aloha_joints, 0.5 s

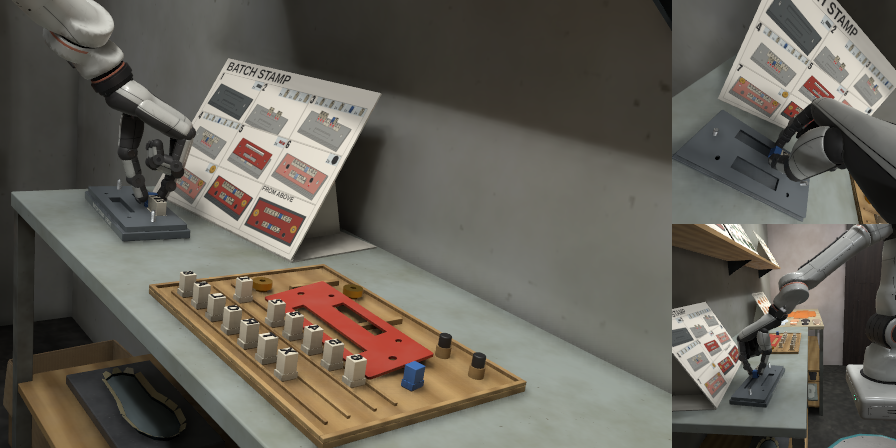R joints -23 -7 131 -47 33 50, 523 140 52, 0 -2 -100, 99 -11 0, 0, tips 29 50 177, 31 84 179, 7 58 91, -14 54 83, -30 53 77. Torso joints 365. Base. Camera 15 -1037 388, 58 76 -27, 81 -58 12
[-0.393, -0.127, 2.292, -0.825, 0.575, 0.872, 0.00, 0.029, 0.050, 0.177, 0.031, 0.084, 0.179, 0.007, 0.058, 0.091, -0.014, 0.054, 0.083, -0.030, 0.053, 0.077, 0.365, 0.000, 0.000, 0.000]

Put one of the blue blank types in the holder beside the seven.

[-0.390, -0.126, 2.300, -0.834, 0.563, 0.887, 0.00, 0.030, 0.055, 0.176, 0.030, 0.079, 0.177, 0.007, 0.058, 0.091, -0.014, 0.054, 0.083, -0.029, 0.053, 0.078, 0.365, 0.000, 0.000, 0.000]
